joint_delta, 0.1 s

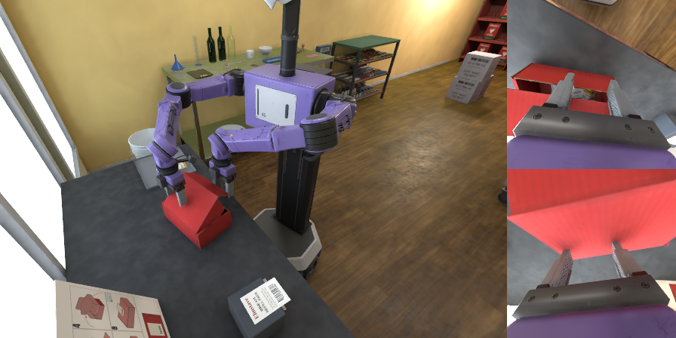R joints 92 22 80 71 -55 -99 81, 588 -95 130, -1 0 -100, 4 100 0, 70. L joints 103 18 68 103 -63 -83 105, 442 -2 116, 8 0 -100, 4 100 0, 60. Torso joints 764. Base. Camera 908 563 763, -60 -52 -61, -65 76 -2

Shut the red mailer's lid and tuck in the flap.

R496500498499494505497501 L468488505440488500461501 B500500500
